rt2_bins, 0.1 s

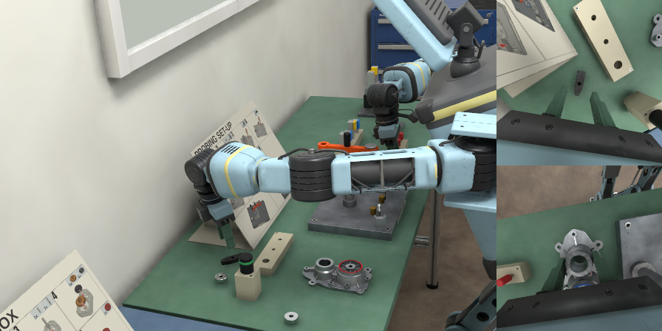R 307 -297 61, -19 -2 -98, -5 100 -1, 49. L 626 278 70, -13 -12 -98, -69 72 0, 43. Base. Camera 2 1559 902, 36 -84 -41, -93 -36 -8

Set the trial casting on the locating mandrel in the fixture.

0 129 129 133 128 127 121 189 128 128 128 128 128 128 155 128 128 128
